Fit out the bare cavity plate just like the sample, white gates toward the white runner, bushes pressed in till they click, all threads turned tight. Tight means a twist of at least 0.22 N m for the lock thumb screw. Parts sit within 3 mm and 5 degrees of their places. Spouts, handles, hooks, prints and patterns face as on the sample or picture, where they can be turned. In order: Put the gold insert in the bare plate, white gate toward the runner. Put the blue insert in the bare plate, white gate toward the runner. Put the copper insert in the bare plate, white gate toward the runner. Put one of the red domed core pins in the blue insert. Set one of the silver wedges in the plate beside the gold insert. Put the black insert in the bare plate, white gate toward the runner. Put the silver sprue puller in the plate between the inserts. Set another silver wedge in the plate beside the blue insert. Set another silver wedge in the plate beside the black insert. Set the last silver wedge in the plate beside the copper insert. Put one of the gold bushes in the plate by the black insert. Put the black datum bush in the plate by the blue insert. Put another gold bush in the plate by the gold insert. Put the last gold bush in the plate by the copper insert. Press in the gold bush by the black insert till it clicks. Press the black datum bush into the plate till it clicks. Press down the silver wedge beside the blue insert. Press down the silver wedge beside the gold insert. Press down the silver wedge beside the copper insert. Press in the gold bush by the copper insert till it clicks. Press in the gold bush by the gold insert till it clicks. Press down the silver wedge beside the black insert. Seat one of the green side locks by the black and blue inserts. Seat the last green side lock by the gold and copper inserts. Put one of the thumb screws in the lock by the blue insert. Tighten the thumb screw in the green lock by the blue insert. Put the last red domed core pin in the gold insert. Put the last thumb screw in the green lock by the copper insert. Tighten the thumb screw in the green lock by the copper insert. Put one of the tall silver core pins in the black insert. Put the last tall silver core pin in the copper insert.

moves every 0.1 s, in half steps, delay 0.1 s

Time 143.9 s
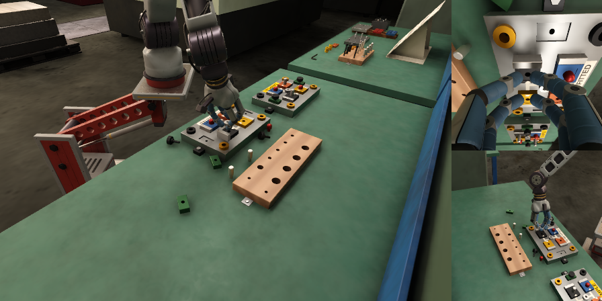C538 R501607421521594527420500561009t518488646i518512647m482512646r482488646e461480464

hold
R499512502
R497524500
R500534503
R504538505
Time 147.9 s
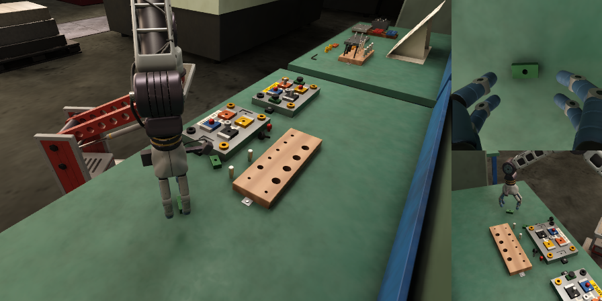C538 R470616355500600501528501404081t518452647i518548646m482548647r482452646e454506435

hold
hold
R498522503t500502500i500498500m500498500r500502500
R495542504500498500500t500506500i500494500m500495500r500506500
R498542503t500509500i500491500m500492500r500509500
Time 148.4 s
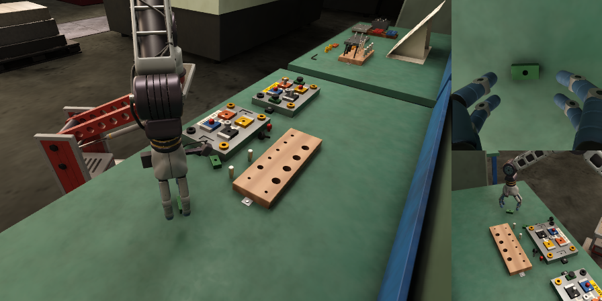C538 R470620355500600500529500404076t518454647i518546646m482546647r482453646e454507433

R499524502t500511500i500489500m500490500r500511500
R500510500t500510500i500489500m500489500r500511500
Rt500510500i500488500m500488500r500511500
Rt500510500i500488500m500488500r500512500
Rt500511500i500488500m500488500r500512500
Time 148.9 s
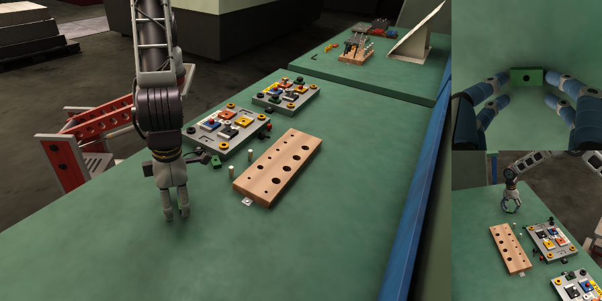C538 R470624355500600500529500404047t518469647i518532646m482532647r482468647e454509432

Rt500505499i500493499m500493499r500507499
Rt500520493i500471489m500474490r500526490
R500502500t500535483i500452473m500457475r500542475
Rt500540477i500446464m500456469r500544469
R500496503t500536481i500450470m500476484r500524485
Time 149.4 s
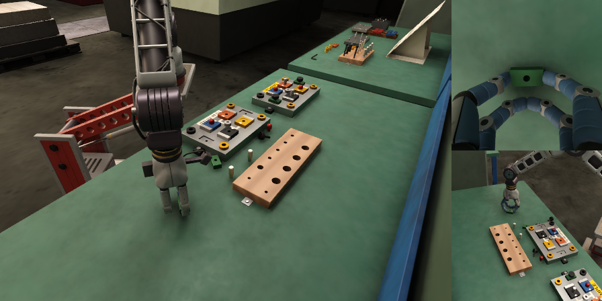C538 R470624355500600500529500404037t518474646i518527646m482505638r482495638e454509432

R502476507500498500500t500538481i500448470m500475485r500525486
R504454518500494500500t500536483i500449472m500476487r500523487
R513448554500484500500t500535484i500450473m500477487r500523487
R522456593500472500500t500533485i500452475m500479487r500521488
R528472614500462500500t500531487i500454477m500481489r500519489
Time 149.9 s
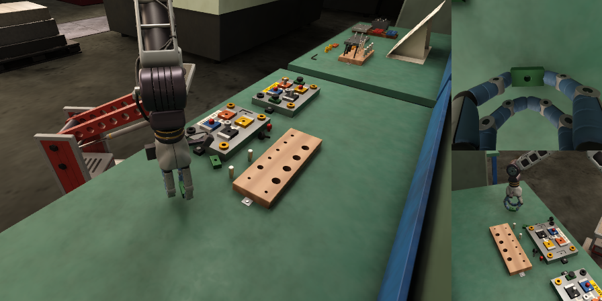C538 R472615364500600500537500407037t518475646i518528646m482505640r482495640e454501438

R529488620502456501500t500529489i500457480m500483491r500516491
R529496620503456500500t500528489i500459481m500485492r500515492
R529498620501456498500t500527489i500460482m500486492r500513493
R527498619501460498500t500526490i500462484m500488493r500511494
R526500613502466501500t500524491i500464485m500489494r500510495
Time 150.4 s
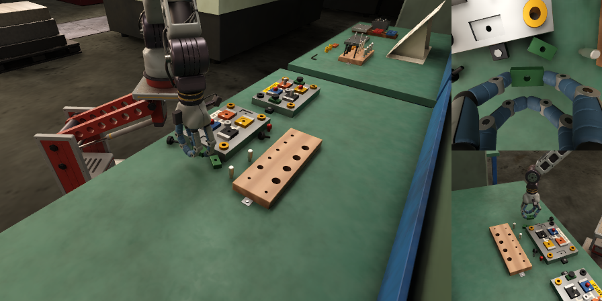C538 R480613396500600499571500429037t518475646i518528646m482505640r482495640e457484457

R519506586502478501500t500524492i500465486m500490495r500509496
R513510554t500523492m500491496
R506506526501498498500i500466487r500509496
Rt500523492i500467487m500492496r500508496
Rt500522493i500468489m500493497r500507497
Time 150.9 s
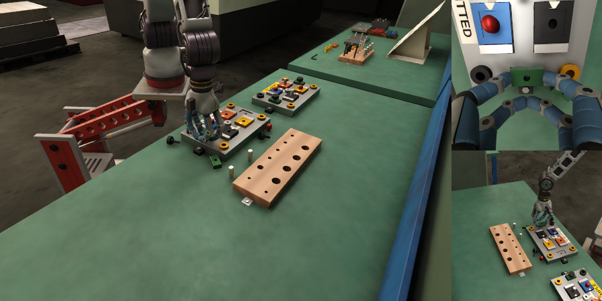C538 R483614413500600500580500440038t518474647i518528647m482506641r482494641e460478467

R500500497t500521493i500469489m500494497r500506497
Ri500470489r500505497
Rt500519494i500471490m500496498r500504498
R498502499t500518494i500473491m500497499r500502499
R496506499m500498499
R494508501
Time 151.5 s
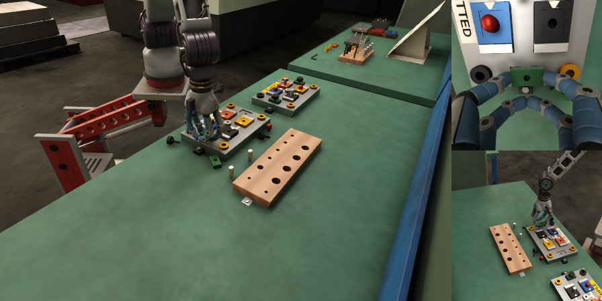C538 R483614412500600500580500440038t518474647i518528647m482506641r482494641e459478467

R494506501
hold
R500502500i500472491m500496498r500503499
R500506500
R500510500
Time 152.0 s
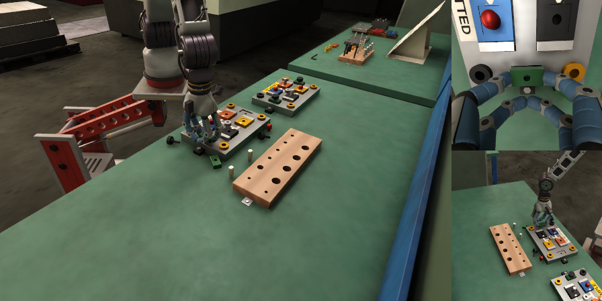C538 R482616412500600500580500440038t518474647i518528647m482506641r482493641e459479466

R500508500
hold
hold
R500500500
hold
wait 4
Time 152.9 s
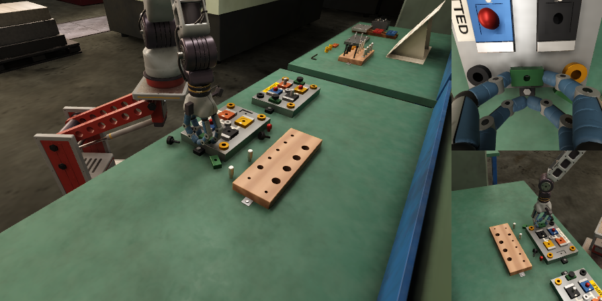C538 R482617412500600500580500440038t518474647i518528647m482506641r482493641e460479465

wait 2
Rt500516495i500476492
R500504500t500507499i500490498m500499500r500501500
Rt500499500i500500501m500501500r500499500
R500502500i500501500
R500498500i500501500m500501500r500499500
R500490500t500501499i500502500m500501500r500499500
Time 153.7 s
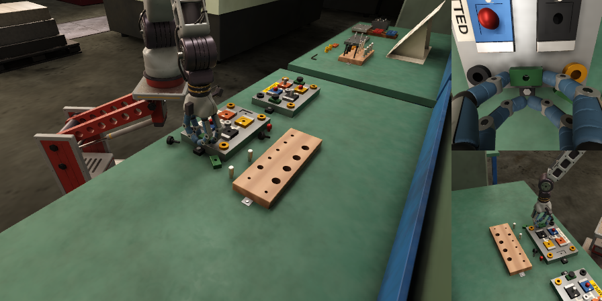C538 R482617412501600500580500440042t518471647i518528647m482508641r482492641e460479465

R500480500t500499499i500502500m500502500r500498500
R500474500t500495500i500506500m500509502r500491502
R500482500t500492500i500508500m500519504r500481504
Rt500495500i500505500m500520504r500480504
Rt500499500i500501500m500516503r500484503
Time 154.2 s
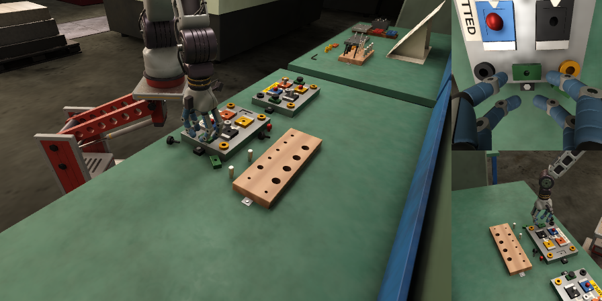C538 R482613412500600500580500440055t518465647i518536647m482523645r482476645e458477468

R500500500i500498500
R501496498500498500500t500502500m500499501r500501501
R510484493499492502500t500504500i500495500m500493501r500507501
R521472485497482500500t500508500i500492500m500489501r500510501
R538474471491456499500t500510500i500490500m500488500r500511500
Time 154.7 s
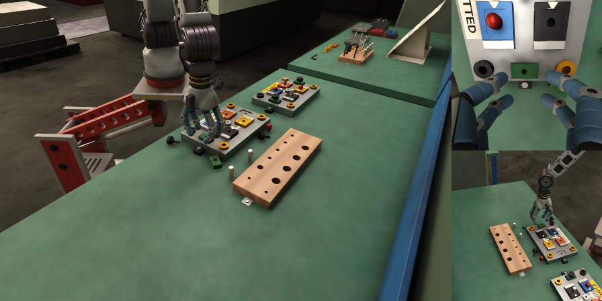C538 R484610411500600499582500443049t518468647i518533647m482527647r482473647e459477468

R552482459487432498500t500511500i500489500m500488500r500512500
R563494452483418500500t500511500i500488500m500494500r500506500
R564502450480414500500t500511500i500488500m500494500r500506500
R563512452482416501500t500505500i500494500r500504500
R557520455483424503500t500505500i500494500
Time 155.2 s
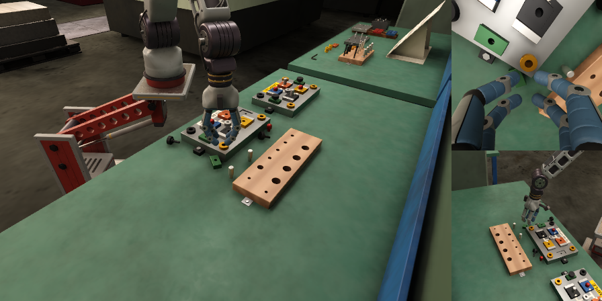C538 R500608398505599486599497514014t518486647i518516647m482513647r482486647e465480466

R541532468488448503500t500504499i500494498m500494498r500506498
R522536484492476501500t500509496i500486494m500487494r500513494
R506526495497492500500t500501500i500499500m500501500r500500499
R501508498t500498501r500496501
Rm500505502r500496502
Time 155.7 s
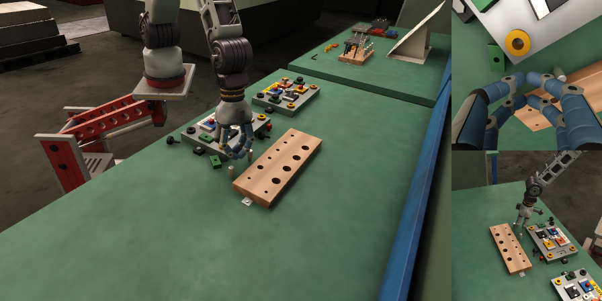C538 R506614393507598481592500539003t518490646i518510646m482509646r482491645e469485462

hold
R500504500r500499501
R499522502
R499540502
R500532500
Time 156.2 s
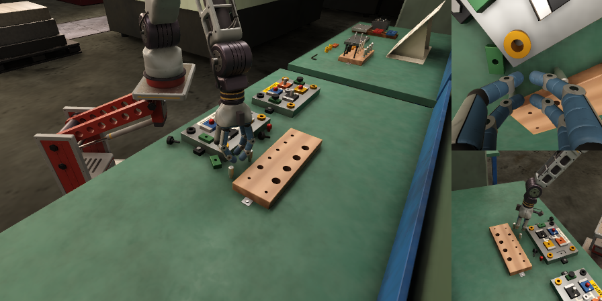C538 R506618393508598481592500539007t518489646i518511647m482511647r482488647e470485461

hold
hold
hold
R499510502498500499500
R497520500
R491518496
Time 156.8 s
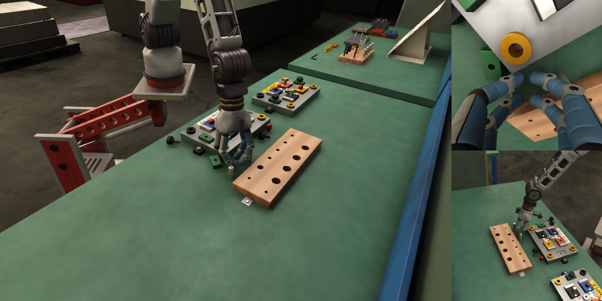C538 R506621393508598481592500539007t518489646i518512647m482511647r482488647e471488458

R483506493
R480500493
R481500491
R481500491
R481500491
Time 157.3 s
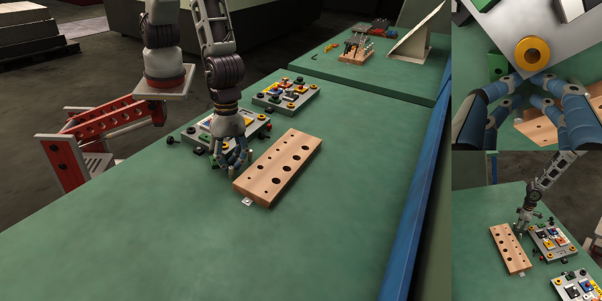C538 R503623392508598481592500539007t518489646i518512647m482511647r482488647e470488456

R488500496
hold
R500500500
hold
hold
R503492502
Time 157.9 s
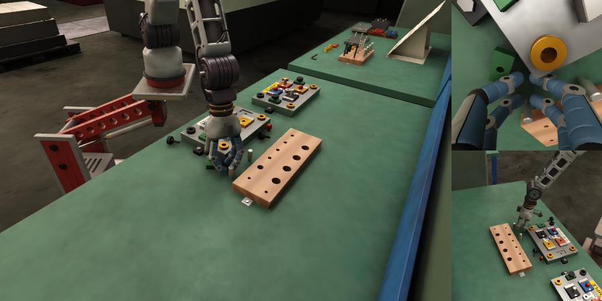C538 R500623391508598480592500539007t518489646i518512647m482511647r482488647e468488456

R506480505
R506454505
R506434502
R503450500
hold
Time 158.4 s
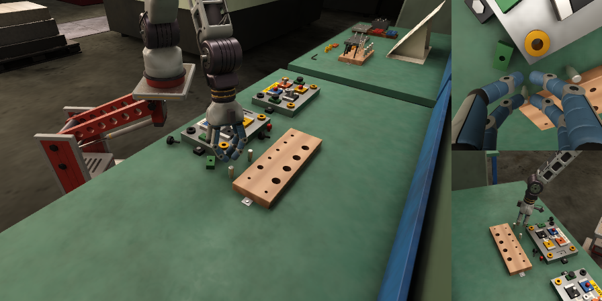C538 R501613391508598480592500539007t518489646i518512647m482511647r482488647e467484461

R500500500
hold
R497498500500502500500t500498500i500502500m500502500r500498500
R488490499504508501500t500494500i500505500m500505500r500495500
R474484498510518500500t500491500i500508500m500509500r500492500
R455494494522540504500t500490500i500510500m500511500r500490500
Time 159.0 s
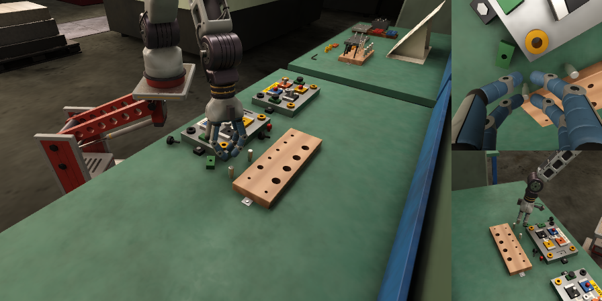C538 R499611391507598482594500535013t518485646i518514647m482514647r482486647e464482462

R443508493530556507500t500489500i500512500m500512500r500488500
R459526495525546506500t500489500i500512500m500512500r500488500
R478532499515528503500t500489500i500512500m500512500r500488500
R493524500506512502500t500489500i500512500m500511500r500488500
Rt500492500i500509500m500509500r500491500
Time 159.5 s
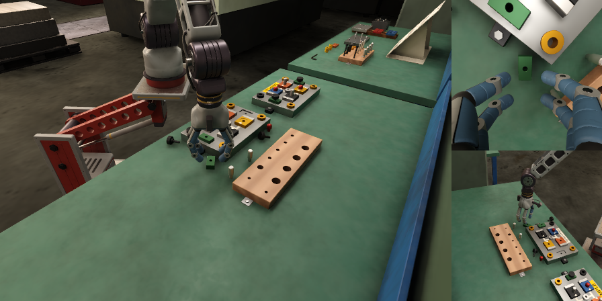C538 R490615391500600499600500501044t518469646i518530647m482530647r482470647e463487455

R500500500500500500500m500505500
hold
R500504500t500502500i500498500m500498500r500502500
R501524498500502500500t500506500i500494500m500494500r500506500
R500544500500504500500t500509500i500490500m500491500r500510500
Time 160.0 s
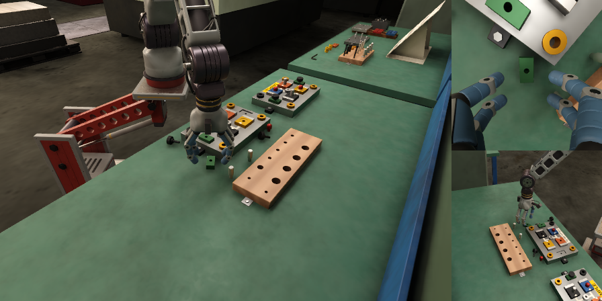C538 R489616391500600500600500499060t518462646i518538647m482538647r482462647e463488454

R500542500t500510500i500489500m500489500r500511500
R498526499t500511500i500488500m500488500r500512500
Rt500511500i500488500m500488500r500512500
R500504500t500511500i500488500m500488500r500512500
Rt500505499i500491498m500492498r500508498
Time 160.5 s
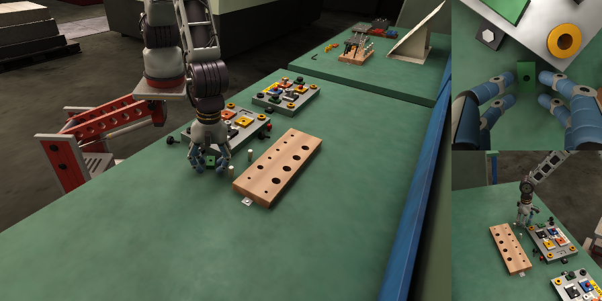C538 R489624391500600500600500497029t518478647i518522647m482522647r482478647e465492450

Rt500517493i500474488m500475488r500525488
Rt500528484i500460475m500463476r500537476
Rt500531482i500458472m500466476r500535476
Rt500532482i500457472m500471480r500530480
Rt500532482i500455470m500469480r500531479
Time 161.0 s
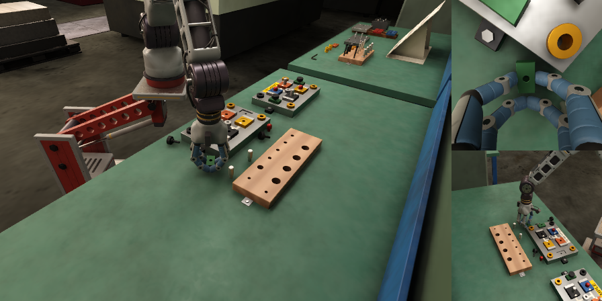C538 R489624391500600500600500497017t518483645i518517646m482505640r482495641e465492450

R500494500t500533481i500454468m500468478r500532477
R500474500i500454469r500532477
R502450504t500532482i500455470m500469478r500531478
R507424518500496500500t500531483i500456472m500470480r500530480
R516408532500490500500t500530483i500457472m500471480r500529480
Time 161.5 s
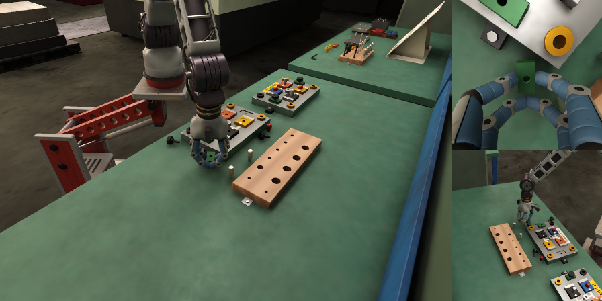C538 R489619391500600500600500497017t518484645i518517646m482505641r482495641e464489453

R529416558500478500500t500530484i500458473m500472481r500528481
R541440579502464501500t500529485i500458474m500473482
R545466595502456501500i500459475r500528482
R547486599500454500500r500527482
R550496601501454498500
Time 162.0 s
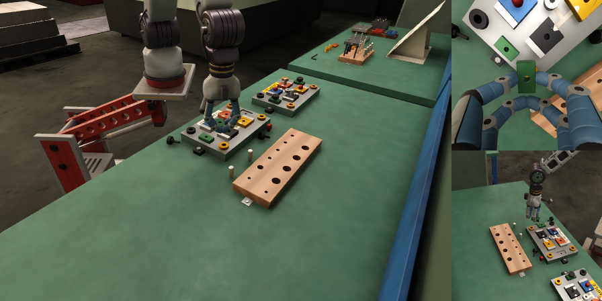C538 R498601408500600500598500522017t518484645i518517646m482505641r482495642e463477471

R550500601503454500500t500528485m500474483
R548500600502454501500i500460476r500526483
R548500600500454500500
R550502601501454498500
R548508600503458500500
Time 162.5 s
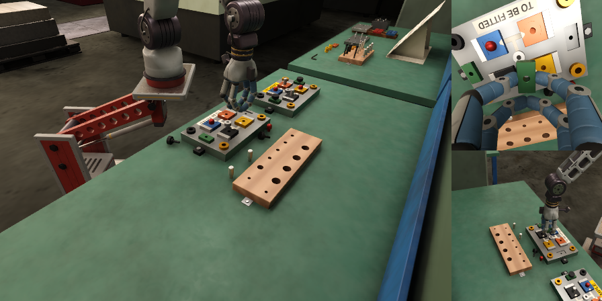C538 R511600435500600499579501561017t518484645i518517646m482505641r482495642e467471486

R544532586503468500500
R534556569501478498500
R519562541
R507550518
R502530501
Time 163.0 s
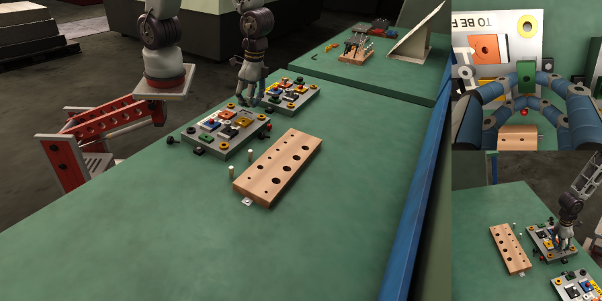C538 R521610456500600500560500580017t518484645i518517646m482505641r482495642e475473491

R498510499500500500500
hold
R500498500
hold
R503504500502500501500
R504508501502498504500
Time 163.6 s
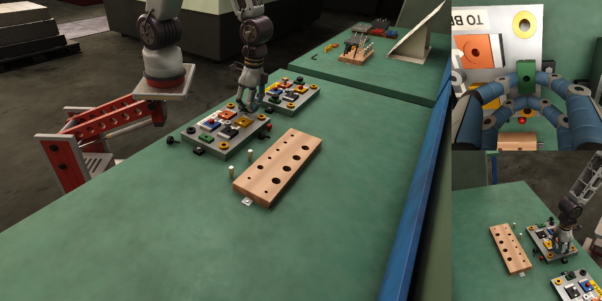C538 R522614456500600500561500580017t518484645i518517646m482505641r482495642e478474489

R504510501502498504500
R503510500
R501510498
R500506500
hold
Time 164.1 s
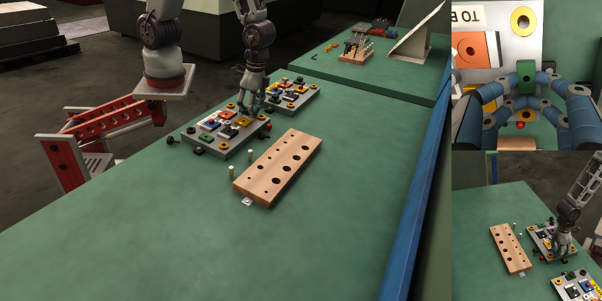C538 R522617456498600501560500580017t518484645i518517646m482505641r482495642e480476487

hold
Rt500527487i500462478m500475485r500525484
R500500500500502500500t500513495i500480492m500487494r500513494
Rt500499500i500499500m500499500r500501500
Ri500501500m500500499r500499500
R500498500m500500499
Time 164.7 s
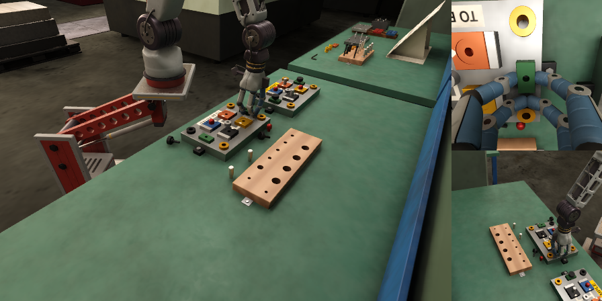C538 R522617456498600501561500580019t518482646i518517646m482506642r482494643e481476487

R500494500t500501499i500501500m500500499r500500499
R498486499t500500499i500501500m500501500r500499500
R495470496500504500500t500495500i500504500m500506501r500494501
R489456492501514498500t500490501i500509500m500515503r500485503
R473456483504544498500t500487501i500511500m500520503r500480503
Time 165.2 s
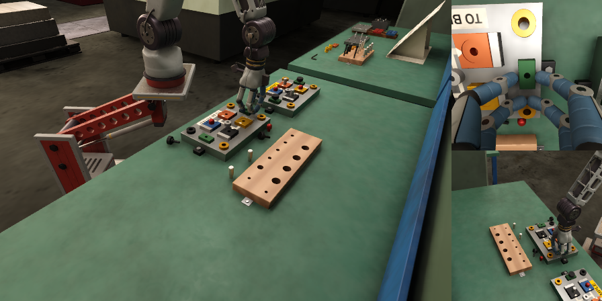C538 R522614456498600501561500579024t518480645i518520646m482509642r482491643e478475488

R459466475506576499500t500487501i500512500m500520503r500480503
R459478475506592499500t500488500i500512500m500518502r500482501
R462488477506598499500t500489500i500512500m500515501r500485501
R465494480507598498500t500489500i500512500m500514500r500486500
R467496481508598499500t500492500i500509500m500510500r500490500
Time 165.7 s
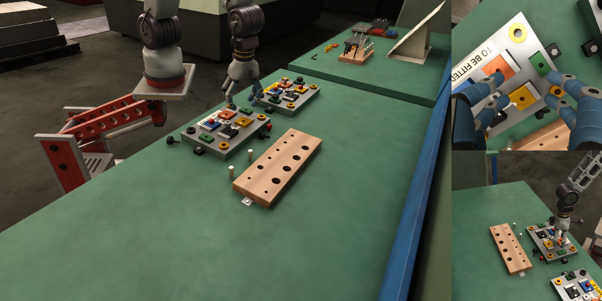C538 R513606450503600505597496523061t518461646i518537647m482536647r482464646e468470489

R469496482509598501500t500496500
R471498482509598501500t500499500m500503500
R471498482510598500500t500501500
R469500482512598501500
R466500482512598501500
